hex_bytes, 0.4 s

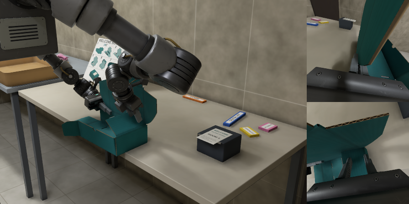R -70 451 1109, 24 84 48, 67 21 -71, 36. L -187 501 1285, 68 30 -67, -71 4 -70, 3. Base. Camera 1353, 0 34 94, 100 0 0

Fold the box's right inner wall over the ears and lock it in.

83B88B8E76597EC68C7D6800800800800800800FF1800800800
